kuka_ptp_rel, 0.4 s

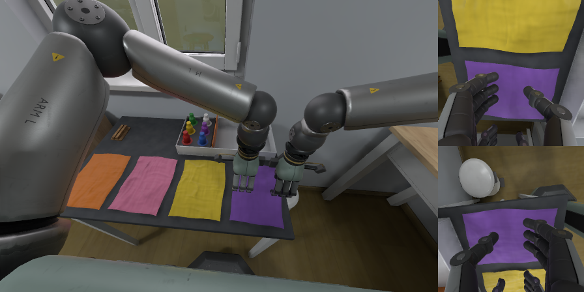R joints 126 37 -127 131 -62 13 0, 407 -181 84, -1 0 -100, -100 4 1, 43, tips 0 -31 145, 23 29 147, 0 30 147, -23 29 147. L joints 116 1 -111 108 -64 19 14, 413 -52 85, -1 1 -100, 100 -4 -1, 43, tips 0 31 145, 23 -30 147, 0 -30 146, -23 -30 147. Torso joints 605. Base. Head 5 48. Camera 133 5 570, 66 6 -75, 9 -100 0

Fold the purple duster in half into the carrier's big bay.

R: PTP_REL {A1 -7.63, A2 -1.13, A3 0.91, A4 -2.17, A5 -0.09, A6 -6.18, A7 0.30}
R: GRIP(43.5)
L: PTP_REL {A1 -4.15, A2 -1.46, A3 -3.16, A4 -1.99, A5 2.14, A6 -3.88, A7 -1.76}
L: GRIP(43.9)
